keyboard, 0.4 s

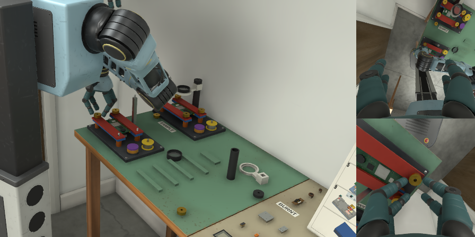R -218 688 1393, 0 100 0, -96 0 27, 29, tips 19 -23 131, 19 22 131, -19 19 131, -19 -19 131. L -232 321 1451, 0 100 0, 86 0 -50, 112, tips 19 66 131, 19 -66 131, -19 -66 131, -19 66 131. Base. Camera 759, 4 45 89, 100 -8 0

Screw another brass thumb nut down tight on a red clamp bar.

R> x6 thumb -1 5 0
